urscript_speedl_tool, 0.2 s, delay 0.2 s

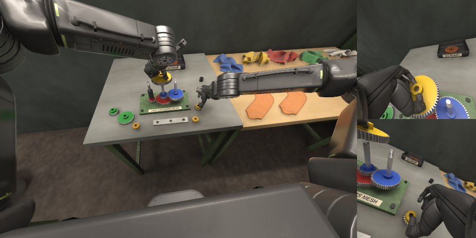R 96 403 401, -29 96 1, 4 0 100, 23, tips 13 15 91, 14 64 92, 5 36 62, -8 34 56, -18 33 50. L -73 300 442, 19 96 23, 76 0 -65, 11, tips 15 -23 91, 15 -56 92, 6 -38 53, -9 -35 47, -18 -35 43. Base. Camera 453, 0 80 59, 100 0 0

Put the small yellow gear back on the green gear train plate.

speedl(in_tool([-0.019, 0.002, 0.073, 0.00, 0.00, 0.00]), a=5) # right
rq_move(187) # right
set_thumb([0.000, 0.016, -0.001]) # right
set_index([-0.003, -0.012, -0.001]) # right
set_middle([0.000, 0.000, 0.000]) # right
set_ring([0.000, 0.000, 0.000]) # right
set_little([0.000, 0.000, 0.000]) # right
speedl(in_tool([-0.022, 0.000, 0.071, 0.00, 0.00, 0.00]), a=5) # left
rq_move(255) # left
set_thumb([0.001, 0.005, 0.000]) # left
set_index([-0.002, -0.005, 0.005]) # left
set_middle([0.000, 0.000, 0.000]) # left
set_ring([0.000, 0.000, 0.000]) # left
set_little([0.000, 0.000, 0.000]) # left
set_base([0.000, 0.000, 0.00])
